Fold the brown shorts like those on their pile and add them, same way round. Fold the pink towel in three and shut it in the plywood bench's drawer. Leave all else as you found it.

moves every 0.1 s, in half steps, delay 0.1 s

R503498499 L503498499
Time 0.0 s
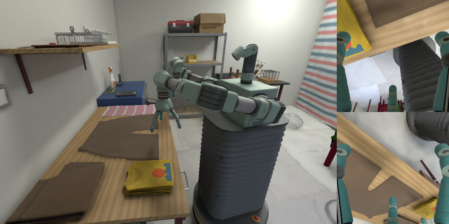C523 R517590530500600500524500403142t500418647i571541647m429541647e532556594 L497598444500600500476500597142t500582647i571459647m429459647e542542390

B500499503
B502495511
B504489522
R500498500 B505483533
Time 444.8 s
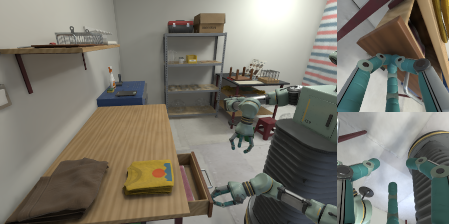C523 R600633440487599490599514509052t500466647i530517647m470517647e610596512 L548662384409541508459409503000t500504644i504495646m494495647e645622327

L433498490
L438498490
L442498490
L447496490
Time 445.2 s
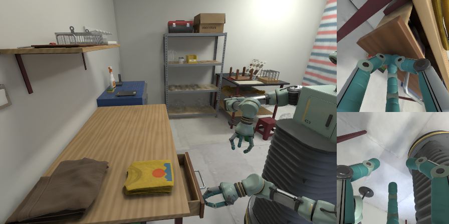C523 R600633440487599490599514509052t500466647i530517647m470517647e610596512 L539662383409541508459409503000t500504644i504495646m494495647e640620331

L451496490
L455496490
L462496491t500478486
L466498491
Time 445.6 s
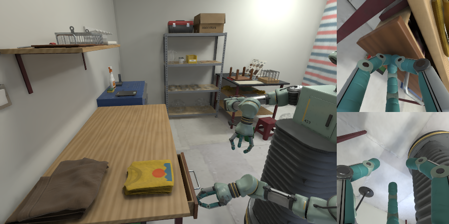C523 R600633440487599490599514509052t500466647i530517647m470517647e610596512 L533662383409541508459409503000t500503644i504495646m494495647e637619334

L470498493
L477498492
L483498493
hold
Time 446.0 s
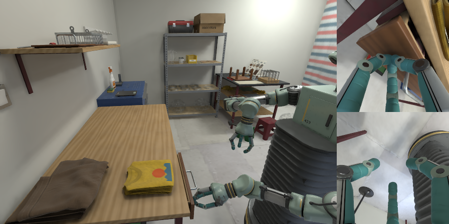C523 R600633440487599490599514509052t500466647i530517647m470517647e610596512 L530662382409541508459409503000t500503645i504495647m494495647e636618335

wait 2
L489498494
L488498494
L485498494
L483498493
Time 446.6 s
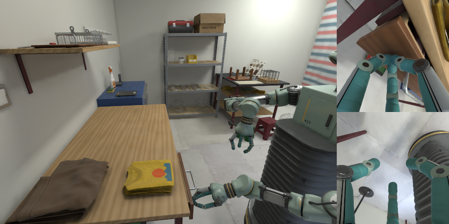C523 R600633440487599490599514509052t500466647i530517647m470517647e610596512 L530662382409541508459409503000t500503645i504495647m494495647e636618336

L481498492
L481498492
L481498492
L481498492
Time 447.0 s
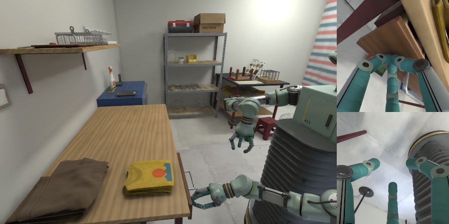C523 R600633440487599490599514509052t500466647i530517647m470517647e610596512 L528662382409541508459409503000t500503645i504495647m494495647e635617336

L481498492
L483498493
L483498493
L483498493
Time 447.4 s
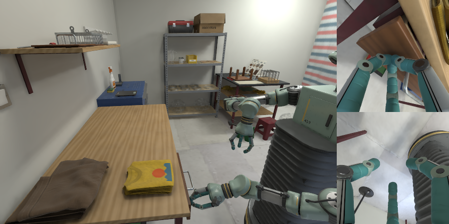C523 R600633440487599490599514509052t500466647i530517647m470517647e610596512 L527662382409541508459409503000t500503645i504495647m494495647e634617337

L483498493t500479485
L481498492
L481498492
L481498492
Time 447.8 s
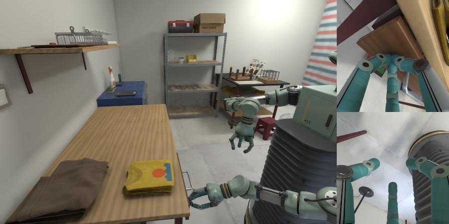C523 R600633440487599490599514509052t500466647i530517647m470517647e610596512 L525662382409541508459409503000t500503645i504495647m494495647e633617338

L483498493
L483498493
L483498493
L481498492
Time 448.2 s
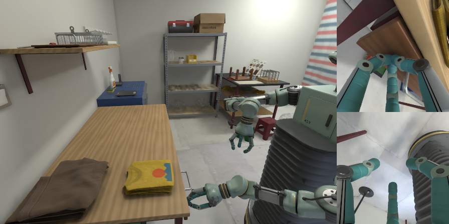C523 R600633440487599490599514509052t500466647i530517647m470517647e610596512 L524662382409541508459409503000t500503645i504495647m494495647e632616340

L481498492
L483498493
L483498493
L484498492
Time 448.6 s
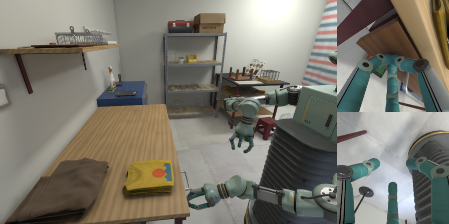C523 R600633440487599490599514509052t500466647i530517647m470517647e610596512 L522662382409541508459409503000t500503645i504495647m494495647e631616341

L484498492
L481498492
L480498492
L475498491
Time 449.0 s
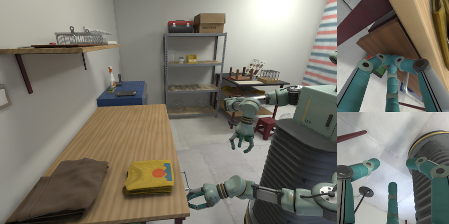C523 R601633440487599490599514509052t500466647i530517647m470517647e610596512 L522662382409541508459409503000t500503644i504494646m494495647e631615341

L473498491
L499500497
hold
hold
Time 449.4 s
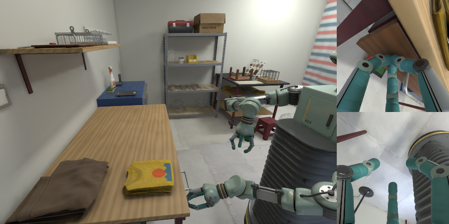C523 R600633440487599490599514509052t500466647i530517647m470517647e610596512 L522662382409541508459409503000t500503644i504494646m494495647e631616341

L499498497500500500500
hold
hold
L513496496499498502500
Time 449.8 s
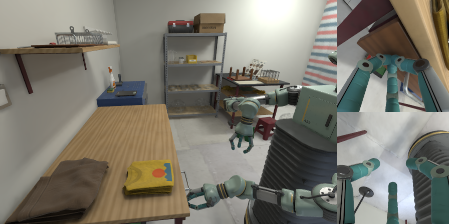C523 R600633440487599490599514509052t500466647i530517647m470517647e610596512 L522662382409541508459409503000t500503644i504494646m494495647e631616340

L530496495
L545494496
L555492499
L558488501t500484490i477516481m523515481
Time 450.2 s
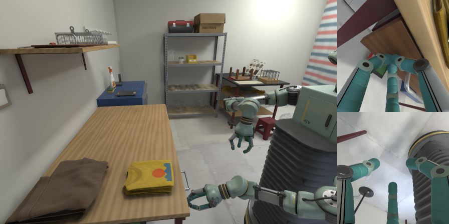C523 R600634440487599490599514509052t500466647i530517647m470517647e610596512 L525662381409541507459409503000t500504645i505495647m494495647e635617336

L558488501t500497497i492507493m509507493
L558488501t500505501i503501499m498500499
L558486501t500506501i504499500m497499500
L557484498500498500500t500506501i505498500m496498500
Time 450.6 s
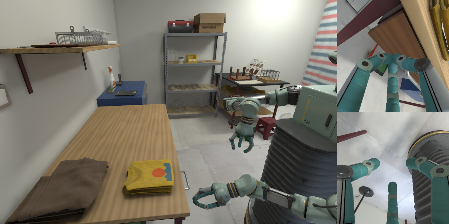C523 R600633440487599490599514509052t500466647i530517647m470517647e610596512 L534661381409541507459409503001t500508646i507495646m492496646e639619331

L556480500499498497500t500505501i504498500m496498500
L555478499500496496500t500505500i504498500m496497500
L555472499499496493500i504498500m496498500
L555468499500494491500t500504500i505497500m496497500
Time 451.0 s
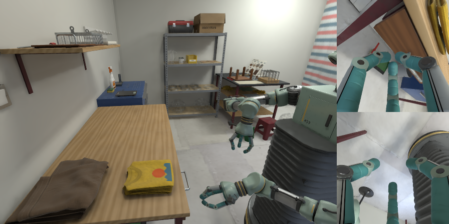C523 R600633440487599490599514509052t500466647i530517647m470517647e610596512 L543658381409542505458409503012t500514647i512493646m488493646e643619326

L555462499500494491500t500504500m496498500
L553458498500494491500t500505500i505497500m495497500
L552454500500494491500t500504500
L551450497500492491500t500505500i505497500m495497500
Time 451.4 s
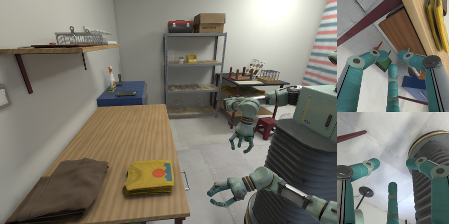C523 R600633440487599490599514509052t500466647i530517647m470517647e610596512 L551653380411546503454411501023t500520646i517490646m483490646e645617322

L552448500500492491500t500504500
L551446497498492490500t500506500i505497500m495497500
L551444497497494492500
L549446496499494493500t500505500i505497500m495497500
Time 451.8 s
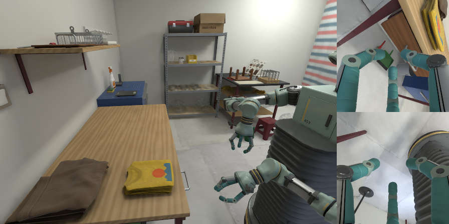C523 R600633440487599490599514509052t500466647i530517647m470517647e610596512 L559646380414551499449414499035t500526646i522487646m478487646e646615320

L548446498499492493500t500504500
L548446498502490492500t500505500i505497500m495497500
L546444499499490493500t500504500
L544444498499490493500t500505500i504498500m496498500
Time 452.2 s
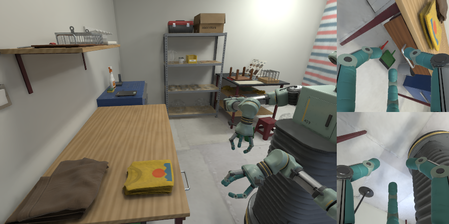C523 R600633439487599490599514509052t500466647i530517647m470517647e610596512 L566638379416554496446416497047t500532646i527484646m473484646e645613319

L541444499499492493500t500504500i504498500m496498500
L538446497501492494500t500504500i504498500m496498500
L535448498501492494500t500504500i504498500m496498500
L533448497500492496500i503498500m497498500
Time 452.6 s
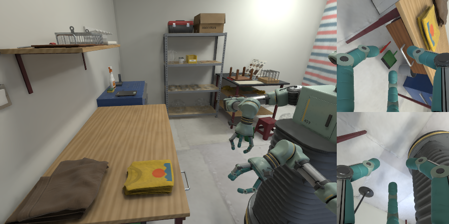C523 R600633440487599490599514509052t500466647i530517647m470517647e610596512 L572630379418557492443418494057t500537646i532482646m469482646e643611319

L532450499500492496500t500504500i504498500m496498500
L530452498500494496500
L530452500500494496500t500504500i503498500m497498500
L528452499500494496500t500502500
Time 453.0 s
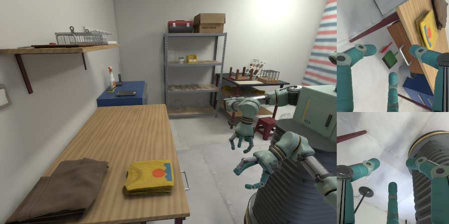C523 R600633440487599490599514509052t500466647i530517647m470517647e610596512 L577623378420559489441419492066t500541646i535480646m465480646e641608320

L526456498500494496500
L519466499
hold
hold
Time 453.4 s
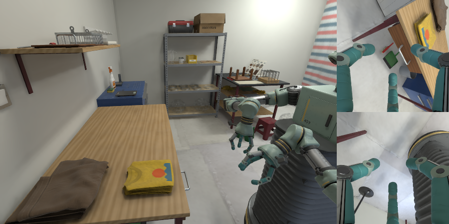C523 R600633440487599490599514509052t500466647i530517647m470517647e610596512 L581617378422561487440421490069t500543646i537479646m463479646e638603320

hold
hold
hold
hold
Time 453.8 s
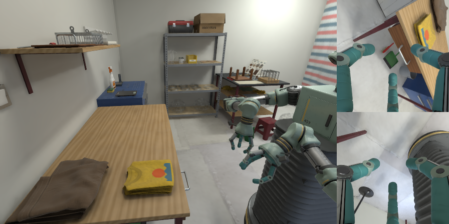C523 R600633440487599490599514509052t500466647i530517647m470517647e610596512 L581616378422561487440421490069t500543646i537479646m463479646e638603320

hold
L504498502
hold
hold
